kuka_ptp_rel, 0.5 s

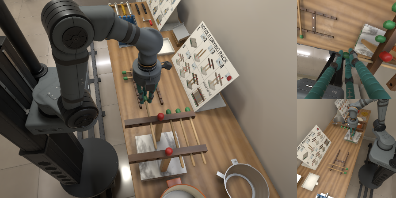R joints 42 -69 4 124 -17 61 125, 406 8 229, -1 0 -100, 91 -41 0, 23. Torso joints 799. Base. Camera 358 -462 900, 7 57 -82, 100 -8 3

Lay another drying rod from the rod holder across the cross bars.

PTP_REL {A1 0.35, A2 -0.18, A3 -0.65, A4 0.70, A5 -0.55, A6 -0.10, A7 0.22}
GRIP(0.0)
